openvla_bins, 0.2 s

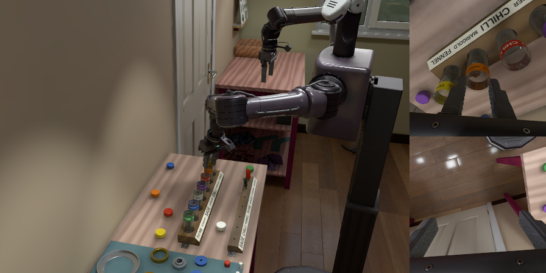R 294 -283 1806, -1 90 44, -41 40 -82, 110. L 19 109 1554, -16 80 58, -80 24 -55, 30. Base. Camera 912, 1 -90 -44

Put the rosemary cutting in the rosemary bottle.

128 128 128 128 128 128 255 145 128 122 130 130 124 70 128 128 128
